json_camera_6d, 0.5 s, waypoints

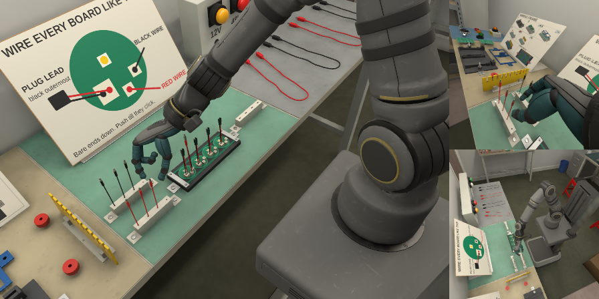R -139 47 678, -3 94 33, -99 -8 14, 13, tips 12 21 104, 13 57 106, 5 37 62. Base. Camera 635, -4 -68 -73
{"arm": {"position": [-0.139, 0.047, 0.678], "rotation": [-0.157, 0.324, -0.933, -0.987, -0.082, 0.138], "gripper": 0.013, "thumb": [0.012, 0.021, 0.104], "index": [0.013, 0.057, 0.106], "middle": [0.005, 0.037, 0.062]}, "base": [0.000, 0.000, 0.000]}

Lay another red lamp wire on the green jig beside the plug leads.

{"arm": {"position": [-0.140, 0.059, 0.673], "rotation": [-0.157, 0.325, -0.933, -0.987, -0.088, 0.135], "gripper": 0.005, "thumb": [0.013, 0.026, 0.104], "index": [0.013, 0.051, 0.106], "middle": [0.005, 0.037, 0.062]}, "base": [0.000, 0.000, 0.000]}
